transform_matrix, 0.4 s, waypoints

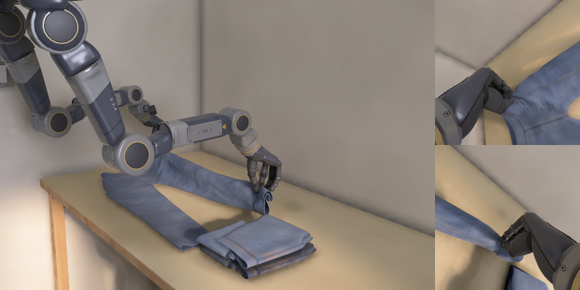R 626 -225 85, 0 0 -100, 100 0 0, 0, tips 15 34 124, 21 48 125, 3 45 125, -12 47 121, -28 49 109. L 610 279 85, 1 0 -100, -100 0 -1, 0, tips 15 -33 123, 21 -47 124, 3 -45 124, -12 -47 122, -28 -49 110. Base. Camera -256 -1179 533, 59 77 -24, 80 -60 1
right matrix: -0.001 1.000 0.002 0.626 1.000 0.001 -0.001 -0.225 -0.001 0.002 -1.000 0.085; gripper: 0.000; thumb: 0.015 0.034 0.124; index: 0.021 0.048 0.125; middle: 0.003 0.045 0.125; ring: -0.012 0.047 0.121; little: -0.028 0.049 0.109
left matrix: 0.001 -1.000 0.007 0.610 -1.000 -0.001 0.000 0.279 0.000 -0.007 -1.000 0.085; gripper: 0.000; thumb: 0.015 -0.033 0.123; index: 0.021 -0.047 0.124; middle: 0.003 -0.045 0.124; ring: -0.012 -0.047 0.122; little: -0.028 -0.049 0.110
base: 0.000 0.000 0.000

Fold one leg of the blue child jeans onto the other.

right matrix: -0.001 0.998 0.061 0.600 1.000 0.001 0.000 -0.225 0.000 0.061 -0.998 0.097; thumb: 0.019 0.068 0.108; index: 0.019 0.029 0.115; middle: 0.005 0.037 0.120
left matrix: 0.001 -0.998 0.060 0.592 -1.000 -0.001 -0.002 0.279 0.002 -0.060 -0.998 0.096; thumb: 0.019 -0.064 0.109; index: 0.019 -0.028 0.115; middle: 0.005 -0.037 0.120; ring: -0.012 -0.048 0.122
